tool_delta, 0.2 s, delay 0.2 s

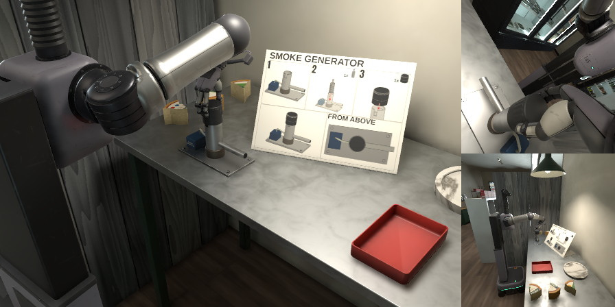R -82 555 1148, 0 100 1, -53 1 -85, 50, tips 19 7 105, 19 71 105, 4 69 105, -8 35 47. Base. Camera 1563, -3 52 85, 100 5 0

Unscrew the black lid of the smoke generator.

R501500500500500404485t496547483i499474495m501477493r500500500 B500500500
